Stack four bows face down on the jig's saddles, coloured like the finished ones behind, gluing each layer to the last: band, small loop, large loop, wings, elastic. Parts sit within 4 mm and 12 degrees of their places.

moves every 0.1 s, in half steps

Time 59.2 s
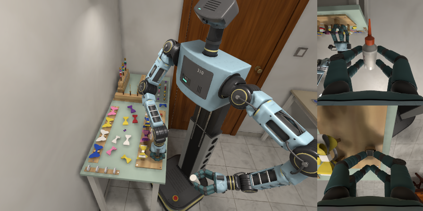C541 R514730398500600500600500493013t518486631i519515631m481507630r481494630e494657470 L559701347406531515484500401027t519521631i519477631m481478631r481521631e626610326

R500504502
R500506502
hold
hold
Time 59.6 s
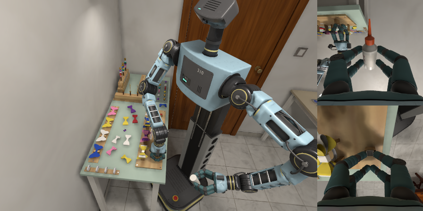C541 R514731398500600500600500493013t518486631i519514631m481507630r481494630e494658470 L559701347406531515484500401027t519521631i519477631m481478631r481521631e626610326

hold
Rt500502499i500498499m500498499r500502499
Rt500501500i500501500m500501500r500501500
R500500502500500500500t500498500i500502500m500502500r500498500
Rt500495500i500504500m500504500r500495500
Rt500493500i500506500m500510500r500488500
R500500504t500494500i500506500m500510500
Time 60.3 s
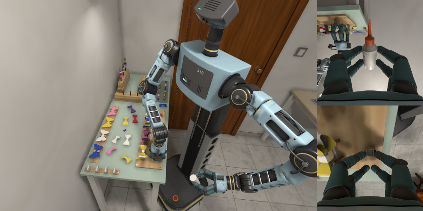C541 R514731398500600500600500493018t518483631i519517631m481510631r481491630e494658470 L559701347406531515484500401027t519521631i519477631m481478631r481521631e626610326

Rt500499500i500502500
Ri500499500r500496500
R500492502
R500478502
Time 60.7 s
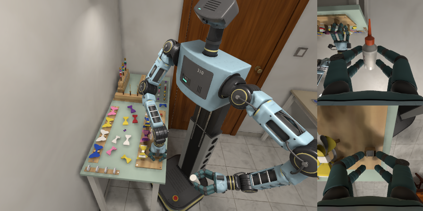C541 R514731398500600500600500493024t518480631i519520631m481519631r481481631e494658470 L559701347406531515484500401027t519521631i519477631m481478631r481521631e626610326

R498456502500494500500
R498434504496484498500
R480428522494472497500
R454434554491462495500
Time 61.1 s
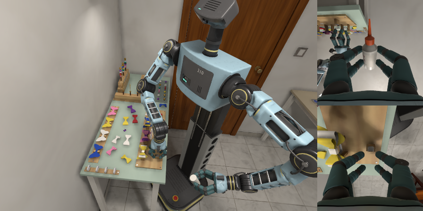C541 R513722399500600498600500500023t518480631i519519631m481519631r481481631e490656472 L559701347406531515484500401027t519521631i519477631m481478631r481521631e626610326

R423454583491456495500
R403474606491454495500
R394488615491454495500
R392496617489454495500
